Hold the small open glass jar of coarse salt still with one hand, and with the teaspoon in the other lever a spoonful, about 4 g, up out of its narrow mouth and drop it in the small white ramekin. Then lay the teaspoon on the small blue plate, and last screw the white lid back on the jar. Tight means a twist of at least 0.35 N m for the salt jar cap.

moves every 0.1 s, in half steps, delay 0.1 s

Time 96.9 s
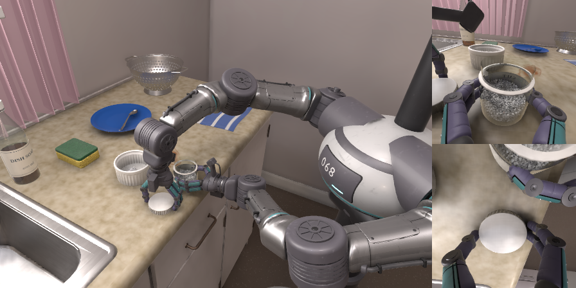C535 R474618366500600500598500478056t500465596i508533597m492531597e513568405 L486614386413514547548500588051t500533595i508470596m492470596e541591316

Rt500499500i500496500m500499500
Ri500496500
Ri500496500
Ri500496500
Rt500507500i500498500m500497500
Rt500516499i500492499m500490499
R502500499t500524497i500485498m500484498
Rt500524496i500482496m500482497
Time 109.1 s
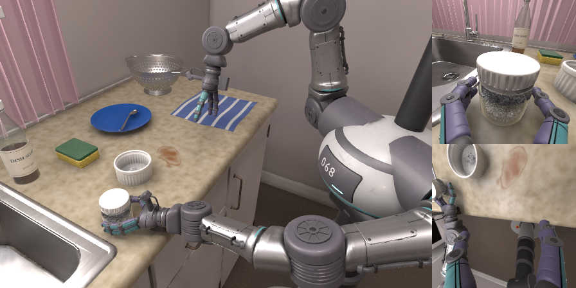C535 R496584407485595473538531587083t500450596i508549597m492549597e554523413 L453615355403514522522500598072t500543596i508459597m492459597e541592318

hold
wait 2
L506498499
L520496496
L535492491t500502500i500497500m500497500
L547488488t500506500i500493500m500493500
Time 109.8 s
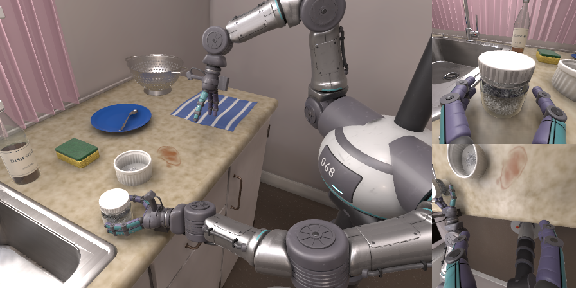C535 R496584407485595473538531587083t500450596i508549597m492549597e554523413 L458614354403514522522500598073t500543596i508458597m492458597e541591312

L557480486t500507500i500492500m500492500
L565466485
L568460486e520470441
L562462488e522474449
L548470490e517478464
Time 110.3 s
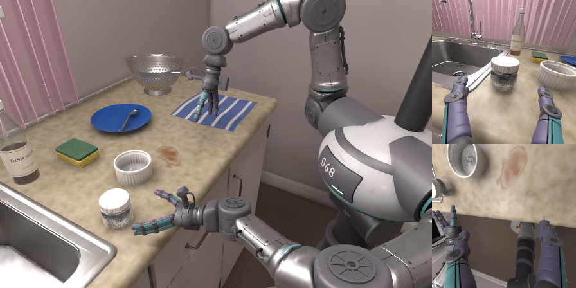C535 R496584407485595473538531587083t500450596i508549597m492549597e554523413 L475605350403514522522499598083t500550596i508450597m492450597e546584297

L524484496e507488486
Le504498494
hold
L500500500
hold
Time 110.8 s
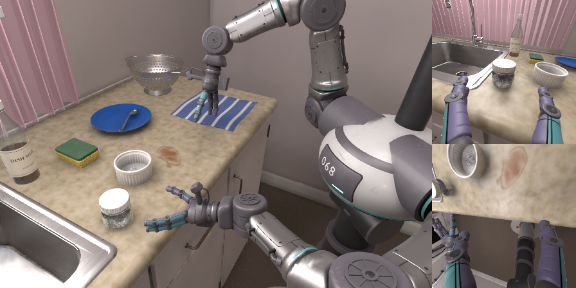C535 R496584407485595473538531587083t500450596i508549597m492549597e554522413 L478603349403514522522500598083t500550596i508450597m492450597e547582294

hold
hold
hold
hold
hold
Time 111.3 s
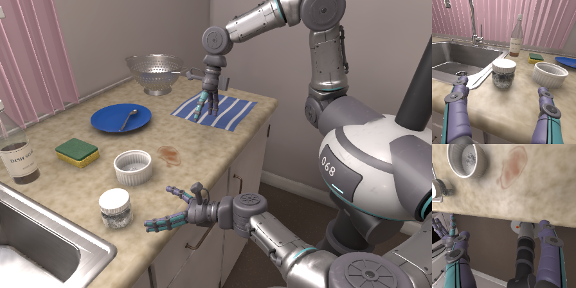C535 R496584407485595473538531587083t500450596i508549597m492549597e554523413 L478603349403514522522499598083t500550596i508450597m492450597e547582294

hold
hold
hold
hold
hold
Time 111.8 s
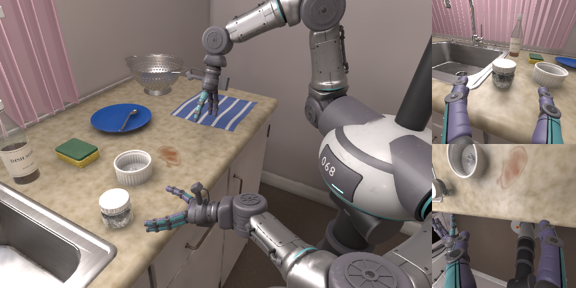C535 R496584407485595473538531587083t500450596i508549597m492549597e554523413 L478603349403514522522499598083t500550596i508450597m492450597e547582294

done
